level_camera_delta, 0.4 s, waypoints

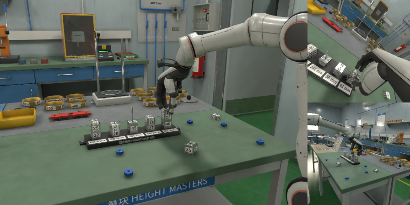R 57 329 1026, -1 100 -1, -40 0 92, 50, tips 21 30 176, 34 102 178, 9 102 178, -14 58 90, -30 55 83. Base. Camera 1219, 0 29 96, 100 -1 0

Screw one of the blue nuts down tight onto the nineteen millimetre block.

R526472523500487500498t500502500i500499500m500498500r500500503l501500501 B500500500
